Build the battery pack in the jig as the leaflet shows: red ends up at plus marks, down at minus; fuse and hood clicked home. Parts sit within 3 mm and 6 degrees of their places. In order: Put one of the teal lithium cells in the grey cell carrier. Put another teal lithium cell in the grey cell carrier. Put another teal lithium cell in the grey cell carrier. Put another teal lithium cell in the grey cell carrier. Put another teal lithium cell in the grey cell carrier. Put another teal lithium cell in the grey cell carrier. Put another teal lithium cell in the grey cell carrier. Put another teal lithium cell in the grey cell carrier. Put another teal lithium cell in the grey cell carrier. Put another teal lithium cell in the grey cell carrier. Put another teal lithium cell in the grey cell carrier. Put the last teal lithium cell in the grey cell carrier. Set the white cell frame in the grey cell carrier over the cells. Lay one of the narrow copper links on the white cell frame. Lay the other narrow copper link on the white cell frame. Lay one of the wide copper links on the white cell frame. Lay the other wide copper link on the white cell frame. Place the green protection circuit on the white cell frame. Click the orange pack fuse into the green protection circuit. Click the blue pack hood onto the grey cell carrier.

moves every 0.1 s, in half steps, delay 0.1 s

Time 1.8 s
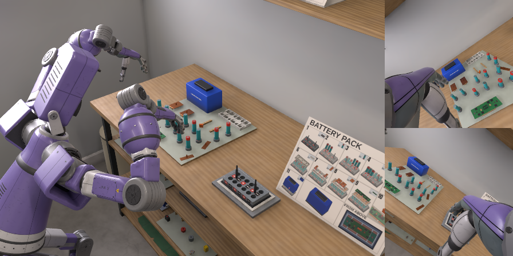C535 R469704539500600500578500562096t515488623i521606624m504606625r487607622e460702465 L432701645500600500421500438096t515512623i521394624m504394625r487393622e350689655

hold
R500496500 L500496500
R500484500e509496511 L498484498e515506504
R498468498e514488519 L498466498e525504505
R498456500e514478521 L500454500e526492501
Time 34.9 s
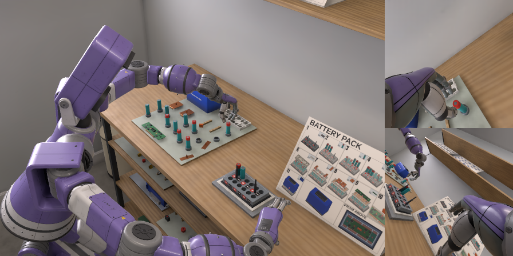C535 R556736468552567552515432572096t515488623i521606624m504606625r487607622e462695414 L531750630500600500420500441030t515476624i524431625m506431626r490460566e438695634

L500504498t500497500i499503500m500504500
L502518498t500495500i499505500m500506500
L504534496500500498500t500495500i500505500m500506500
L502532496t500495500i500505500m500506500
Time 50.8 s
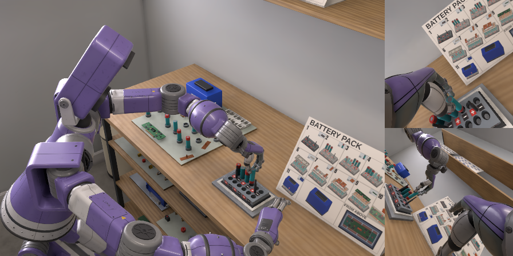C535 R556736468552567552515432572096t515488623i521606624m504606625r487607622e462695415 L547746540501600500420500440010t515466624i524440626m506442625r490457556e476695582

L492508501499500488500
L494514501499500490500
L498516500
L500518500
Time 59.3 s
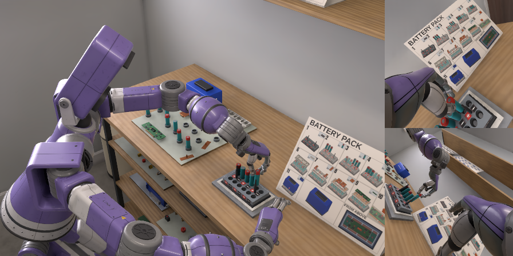C535 R556736468552567552515432572096t515488623i521606624m504606625r487607622e462695415 L550744535500600501405500468011t515467624i524442626m507441625r489457556e476692583

L500506502
hold
L500502500
hold
hold
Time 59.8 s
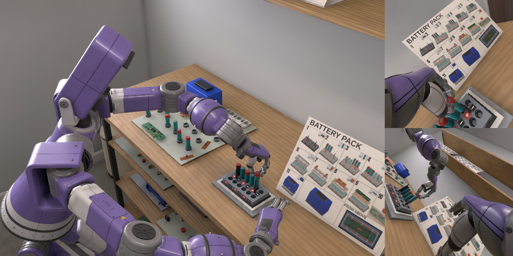C535 R556736468552567552515432572096t515488623i521606624m504606625r487607622e462695415 L550746535500600501405500468011t515467624i524442626m507441625r489457556e476693584

L498502500500500496500
L496508500499500494500
L496516500
L500522500
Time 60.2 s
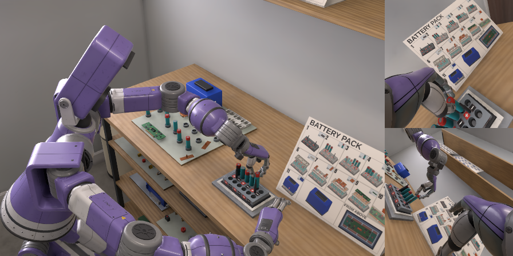C535 R556736468552567552515432572096t515488623i521606624m504606625r487607622e462695415 L550747535503600500405503468011t515467624i524442626m507441625r489457556e475695585

L500526500
L500524500
L500516500
hold
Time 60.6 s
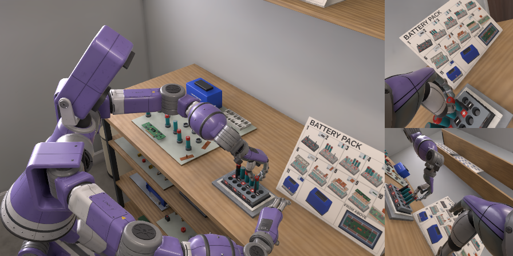C535 R556736468552567552515432572096t515488623i521606624m504606625r487607622e462695415 L550752535503600500405503468011t515467624i524442626m507441625r489457556e475697584

hold
hold
L500500500t501494499i499504499m500503499
L500502500t500499500i500501500m500501500
Lt500501500i500499500m500499500
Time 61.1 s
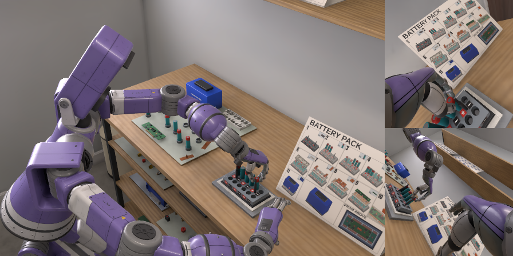C535 R556736468552567552515432572096t515488623i521606624m504606625r487607622e462695415 L550752535503600500405503468012t515468624i524442626m507441626r489457556e475697584

Lt500501500i500498500m500498500
Lt500502500i500497500m500498500
L500500500t500502500i500497500m500497500
L500488500t500507500i500491500m500491500r500502504
L498474502t500505500m500492500r501503506
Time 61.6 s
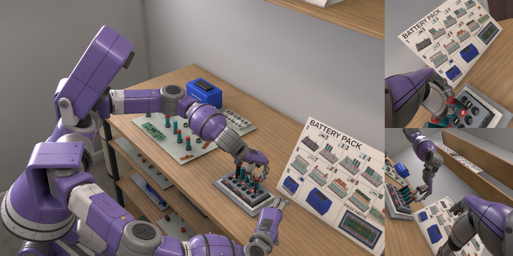C535 R556736468552567552515432572096t515488623i521606624m504606625r487607622e462695415 L550752535503600500405503468017t515470624i524439626m507438626r489457556e475697584

L486462520r501503507e495474529
L470458540t500501500r500501506e486470554
L453466564500498500500r500500504e475478577
L442476579500496500500e464486591
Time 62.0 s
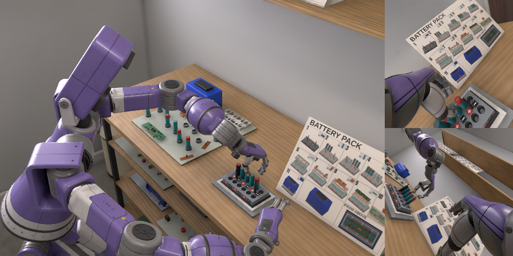C535 R556736468552567552515432572096t515488623i521606624m504606625r487607622e462695415 L546745540503600500405503468030t515475624i524431626m507430626r490460564e472692594

L433486588500496502500e454490596
L433490588500496504500r500500501
L433492588500496502500
L434498590500496502500
